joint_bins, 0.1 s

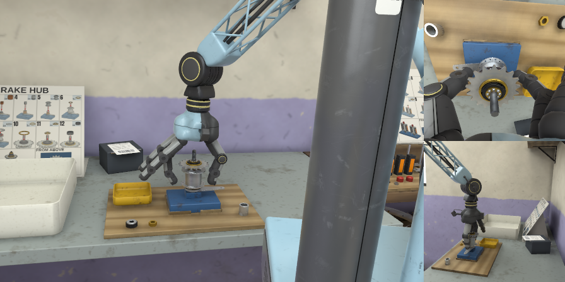R joints -7 44 38 102 -32 45 -47, 613 389 91, -2 5 -100, -28 96 5, 78, tips 0 -54 176, 30 124 157, 0 47 178, -30 124 157. Torso joints 519. Camera -309 280 453, 96 6 -27, 8 -100 4

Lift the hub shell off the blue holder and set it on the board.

128 128 128 128 128 128 128 116 128 129 128 128 128 128 128 127 126 128 128 128 128
